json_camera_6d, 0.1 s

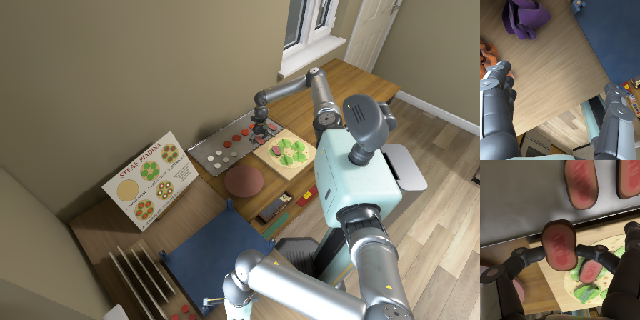R 117 -116 1599, 2 62 79, 83 -45 33, 39, tips 0 -28 129, 23 90 139, 0 28 130, -23 96 135. L -4 456 819, -1 64 77, -3 -77 64, 126, tips 0 76 145, 23 -74 147, 0 -74 147, -23 -74 147. Base. Camera 1216, 1 -64 -77
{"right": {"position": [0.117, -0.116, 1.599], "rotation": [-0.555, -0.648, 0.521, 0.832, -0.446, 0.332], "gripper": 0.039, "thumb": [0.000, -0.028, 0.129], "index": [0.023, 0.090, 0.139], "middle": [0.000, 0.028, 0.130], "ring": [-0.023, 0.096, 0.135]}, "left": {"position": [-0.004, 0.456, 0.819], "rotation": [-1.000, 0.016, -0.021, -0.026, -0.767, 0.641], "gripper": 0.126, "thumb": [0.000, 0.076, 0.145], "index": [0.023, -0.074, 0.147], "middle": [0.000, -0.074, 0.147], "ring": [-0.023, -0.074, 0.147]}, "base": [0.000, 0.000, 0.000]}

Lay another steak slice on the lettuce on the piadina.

{"right": {"position": [0.156, -0.093, 1.580], "rotation": [-0.555, -0.645, 0.525, 0.831, -0.451, 0.326], "gripper": 0.024, "thumb": [0.000, -0.026, 0.128], "index": [0.023, 0.090, 0.139], "middle": [0.000, 0.024, 0.129], "ring": [-0.023, 0.096, 0.135]}, "left": {"position": [-0.005, 0.456, 0.819], "rotation": [-1.000, 0.016, -0.022, -0.026, -0.767, 0.641], "gripper": 0.126, "thumb": [0.000, 0.076, 0.145], "index": [0.023, -0.074, 0.147], "middle": [0.000, -0.074, 0.147], "ring": [-0.023, -0.074, 0.147]}, "base": [0.000, 0.000, 0.000]}
